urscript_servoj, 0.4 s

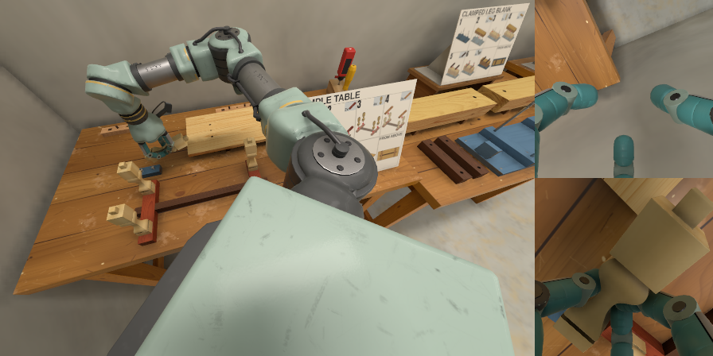R joints 94 44 -99 92 -126 105 50, 543 -293 101, 3 -11 -99, -82 57 -8, 12, tips 0 -22 145, -4 3 142, -14 6 142. L joints 137 25 -120 77 -86 115 144, 509 174 398, 0 0 -100, -76 65 0, 48, tips 0 32 146, 28 -16 147, -28 -16 146. Torso joints 332. Base. Head -65 56. Camera 57 -65 554, 24 -50 -83, -90 -43 0
servoj([1.6331, 0.7709, -1.7279, 1.6051, -2.2041, 1.8320, 0.8657]) # right
rq_move(233) # right
set_thumb([0.000, -0.022, 0.145]) # right
set_index([-0.004, 0.003, 0.142]) # right
set_middle([-0.014, 0.006, 0.142]) # right
servoj([2.3916, 0.4298, -2.0960, 1.3434, -1.5093, 2.0138, 2.5084]) # left
rq_move(168) # left
set_thumb([0.000, 0.032, 0.146]) # left
set_index([0.028, -0.016, 0.147]) # left
set_middle([-0.028, -0.016, 0.146]) # left
set_torso([0.332])
set_base([0.000, 0.000, 0.0000])
set_head([-1.1266, 0.9780])

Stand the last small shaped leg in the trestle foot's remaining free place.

servoj([1.6942, 0.7354, -1.8056, 1.8776, -2.1349, 2.1108, 1.0087]) # right
rq_move(238) # right
set_thumb([0.000, 0.001, 0.133]) # right
set_index([-0.024, -0.014, 0.121]) # right
set_middle([0.008, -0.005, 0.127]) # right
rq_move(167) # left
set_thumb([0.000, 0.033, 0.146]) # left
set_middle([-0.028, -0.016, 0.147]) # left
set_base([0.000, 0.000, -0.0001])
set_head([-1.1242, 0.9773])
